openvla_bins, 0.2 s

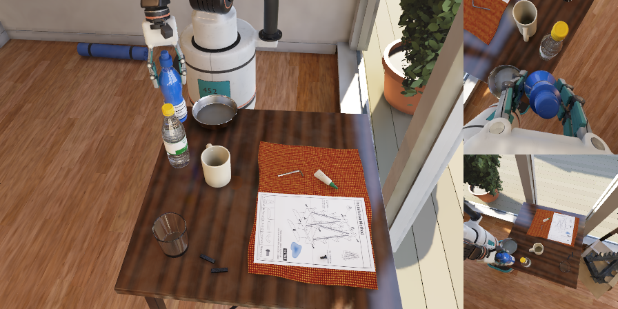R -176 -218 1052, 9 85 52, -98 16 -8, 63. Camera 853, -5 -66 -75

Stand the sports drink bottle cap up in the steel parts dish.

158 111 138 128 129 131 121
